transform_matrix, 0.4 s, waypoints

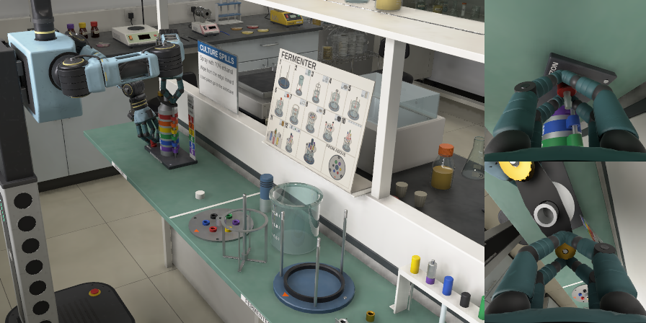R 480 12 250, 0 -1 -100, 91 -42 1, 0, tips 20 -3 130, 19 4 130, -19 4 130, -19 -2 130. L 450 158 42, 19 -29 -94, 93 37 7, 0, tips 19 0 128, 19 -6 131, -19 -4 130, -19 6 130. Base. Camera -371 -1920 925, 47 79 -41, 86 -51 0
right matrix: 0.425 0.905 0.004 0.480 0.905 -0.425 -0.005 0.012 -0.003 0.006 -1.000 0.250; gripper: 0.000; thumb: 0.020 -0.003 0.130; index: 0.019 0.004 0.130; middle: -0.019 0.004 0.130; ring: -0.019 -0.002 0.130
left matrix: -0.325 0.927 0.186 0.450 0.884 0.368 -0.290 0.158 -0.337 0.070 -0.939 0.042; gripper: 0.000; thumb: 0.019 0.000 0.128; index: 0.019 -0.006 0.131; middle: -0.019 -0.004 0.130; ring: -0.019 0.006 0.130
base: 0.000 0.000 0.000

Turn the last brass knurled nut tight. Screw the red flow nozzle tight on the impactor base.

right matrix: 0.999 0.038 0.002 0.480 0.038 -0.999 -0.004 0.012 0.002 0.004 -1.000 0.250; thumb: 0.019 0.025 0.110; index: 0.019 -0.034 0.097; middle: -0.019 -0.034 0.096; ring: -0.019 0.035 0.096
left matrix: 0.670 0.718 0.188 0.452 0.736 -0.611 -0.291 0.160 -0.095 0.333 -0.938 0.042; thumb: 0.019 -0.021 0.112; index: 0.019 0.034 0.096; middle: -0.019 0.032 0.099; ring: -0.019 -0.033 0.097
